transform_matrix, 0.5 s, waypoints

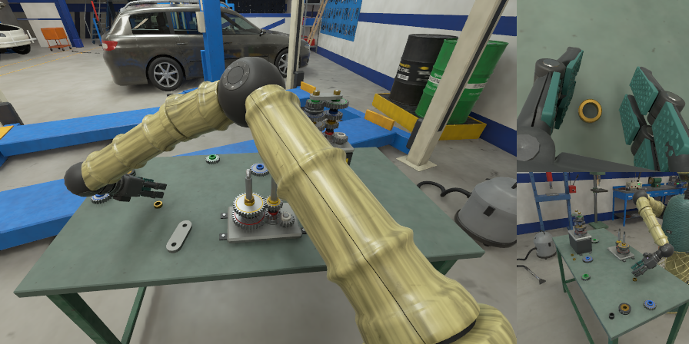R 811 215 80, 60 -43 -68, -58 -81 0, 49. Base. Head -11 35. Camera 136 -17 584, 80 -16 -58, -20 -98 0
matrix: 0.549 -0.583 0.598 0.811 -0.395 -0.812 -0.430 0.215 0.737 0.000 -0.676 0.080; gripper: 0.049
base: 0.000 0.000 0.000
head: -0.198 0.615

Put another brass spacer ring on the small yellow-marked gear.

matrix: 0.549 -0.583 0.599 0.812 -0.394 -0.812 -0.430 0.214 0.737 0.000 -0.676 0.033
